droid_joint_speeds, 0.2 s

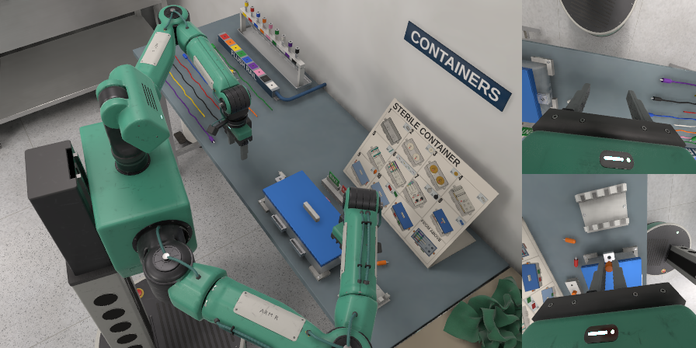R joints 92 51 -90 112 91 -91 -41, 538 -232 126, 1 0 -100, -98 -21 -1, 14. L joints 102 60 -104 141 -88 84 -89, 372 231 108, 0 0 -100, -21 98 0, 70. Torso joints 607. Base. Camera 83 -794 1274, 21 60 -77, 94 -34 0

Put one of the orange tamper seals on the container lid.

[-0.09, -0.05, -0.03, 0.01, -0.09, 0.07, 0.06, 1.00, 0.00, 0.00, 0.00, 0.00, 0.00, 0.00, 0.00, 0.37, 0.000, 0.000, 0.000, 0.00]
